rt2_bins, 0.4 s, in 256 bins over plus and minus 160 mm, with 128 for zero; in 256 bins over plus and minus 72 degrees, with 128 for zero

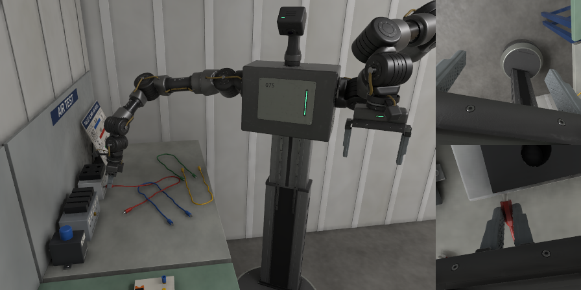R 334 -731 960, 13 -22 -97, -86 -52 1, 13. L 555 303 1372, 0 0 -100, 0 -100 0, 110. Base. Camera 1400 246 1710, -85 -36 -38, -38 92 0

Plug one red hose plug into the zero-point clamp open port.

0 126 127 125 128 128 128 254 128 128 128 128 128 128 0 128 128 128
